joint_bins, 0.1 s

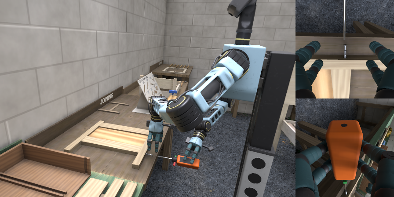R joints 0 13 -73 89 27 -22 -36, 194 185 791, 11 82 -56, -10 57 82, 34, tips 19 -25 130, 19 25 131, -19 25 130, -19 -25 131. L joints 35 56 -67 116 53 -80 -24, 364 218 859, 0 0 -100, -17 99 0, 79, tips 19 48 131, 19 -48 131, -19 -48 131, -19 48 131. Torso joints 796. Base. Camera 52 1021 1376, 39 -87 -31, -90 -43 4

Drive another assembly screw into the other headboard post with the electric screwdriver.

128 128 128 128 128 128 128 44 128 128 128 128 128 128 128 128 128 128 128 128 128 128 128 128 128 128 128 182 128 128 128 128 128 128 128 128 128 128 128 128 128 128 128 128
